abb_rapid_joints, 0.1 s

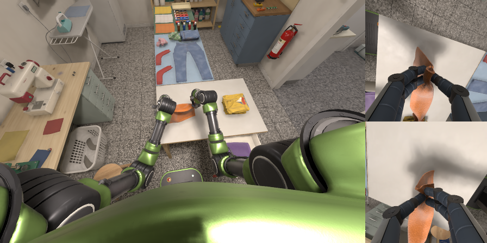R joints -3 4 109 15 -63 160, 585 -167 1020, 19 5 -98, -91 -36 -20, 0, tips 0 -9 144, 12 5 146, -12 5 145. L joints -29 8 105 -30 -70 -142, 563 24 1029, 21 0 -98, 97 16 21, 0, tips 0 11 146, 12 -7 147, -12 -6 147. Torso joints 758. Base. Head -9 63. Camera 96 -10 1743, 45 -7 -89, -15 -99 0
T_ROB_R: MoveAbsJ [-2.5,4.0,108.7,15.4,-63.2,160.2], vmax, fine, tool0;
T_ROB_R: g_MoveTo 0.0;
T_ROB_R: Set_thumb [0.0,-9.2,144.4];
T_ROB_R: Set_index [11.5,4.5,146.3];
T_ROB_R: Set_middle [-11.5,4.8,145.0];
T_ROB_L: MoveAbsJ [-29.4,8.1,105.1,-29.8,-70.1,-141.8], vmax, fine, tool0;
T_ROB_L: g_MoveTo 0.1;
T_ROB_L: Set_thumb [0.0,10.7,146.0];
T_ROB_L: Set_index [11.5,-6.7,147.2];
T_ROB_L: Set_middle [-11.5,-6.3,147.2];
Set_torso [757.9];
Set_base [0.0,0.0,0.0];
Set_head [-8.7,63.0];

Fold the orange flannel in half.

T_ROB_R: MoveAbsJ [-1.4,5.8,113.3,16.7,-68.8,160.0], vmax, fine, tool0;
T_ROB_R: Set_thumb [0.0,15.6,129.3];
T_ROB_R: Set_index [11.5,-16.1,134.7];
T_ROB_R: Set_middle [-11.5,-12.5,136.1];
T_ROB_L: MoveAbsJ [-30.1,9.7,109.0,-30.5,-74.7,-143.0], vmax, fine, tool0;
T_ROB_L: g_MoveTo 0.0;
T_ROB_L: Set_thumb [0.0,-19.4,128.3];
T_ROB_L: Set_index [11.5,16.3,134.6];
T_ROB_L: Set_middle [-11.5,16.5,134.4];
Set_base [0.0,-0.2,0.0];
